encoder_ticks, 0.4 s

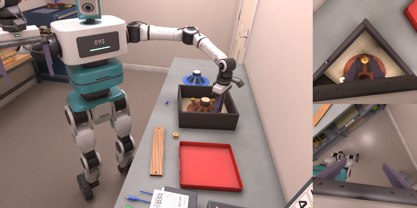R joints -2 120 36 116 -47 103 -139, 297 -325 360, 0 0 -100, 0 -100 0, 128. L joints 91 52 -104 63 -83 79 -154, 551 438 59, 0 0 -100, 28 -96 0, 34. Torso joints 400. Base. Camera 1123 -366 717, -68 49 -55, 57 82 2
2031,3409,2462,3366,1509,3223,471,128,3087,2636,863,2763,1104,2943,299,34,400,0,0,2048

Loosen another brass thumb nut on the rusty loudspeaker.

2031,3409,2462,3366,1509,3223,471,128,3082,2637,861,2769,1097,2933,305,13,400,0,0,2048
